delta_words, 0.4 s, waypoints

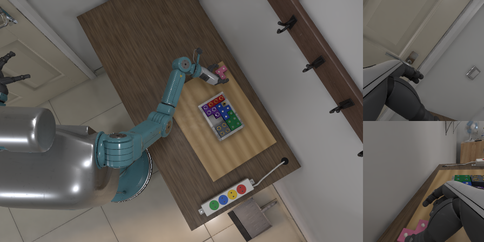R 184 1301 448, 64 64 43, 56 0 -83, 46, tips 15 5 124, 15 88 125, 7 44 74. L -676 1116 419, 78 13 61, 61 7 -79, 96, tips 15 12 123, 21 -106 124, 4 -106 125. Camera 1371, -1 99 16, 100 1 0

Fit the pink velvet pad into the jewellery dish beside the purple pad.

R right 3 down 16 away 9 ccw 1 close 1t500501500i500499500m500500500 L right 0 tipaway 0
